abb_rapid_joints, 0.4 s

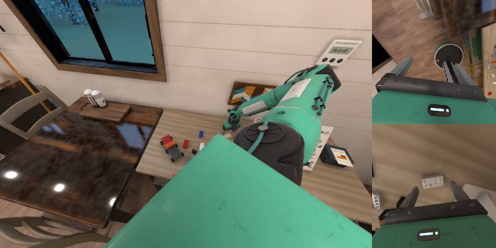R joints 61 94 -115 92 -91 36 28, 270 -683 56, -1 -1 -100, -50 -87 1, 84. L joints 143 78 -122 129 110 -99 50, 391 372 501, 0 0 -100, 0 -100 0, 110. Torso joints 773. Base. Head -46 49. Camera 107 -58 798, 46 -47 -75, -72 -70 0
T_ROB_R: MoveAbsJ [60.9,94.1,-115.5,92.2,-90.6,35.8,28.1], vmax, fine, tool0;
T_ROB_R: g_MoveTo 84.4;
T_ROB_L: MoveAbsJ [143.2,78.0,-122.3,128.9,110.4,-99.3,49.6], vmax, fine, tool0;
T_ROB_L: g_MoveTo 110.0;
Set_torso [772.5];
Set_base [0.0,0.0,0.0];
Set_head [-45.9,48.6];

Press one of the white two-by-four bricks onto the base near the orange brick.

T_ROB_R: MoveAbsJ [60.4,93.2,-115.8,91.5,-90.5,35.1,28.6], vmax, fine, tool0;
Set_base [0.1,0.1,0.0];
